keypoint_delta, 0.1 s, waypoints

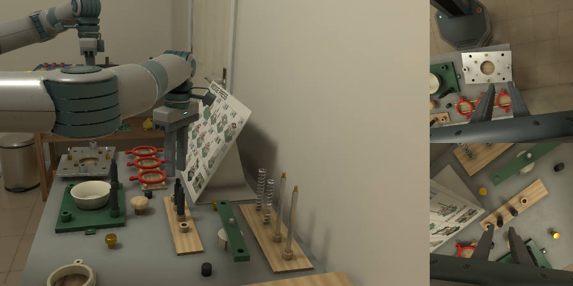R -83 398 874, -1 100 0, -51 -1 -86, 34. L -390 279 1213, 0 100 0, -24 0 97, 31. Base. Camera 1326, 1 35 94, 100 -4 0

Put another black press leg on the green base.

R503503501503501500502501501 L500500500499499499500499499 B499501500
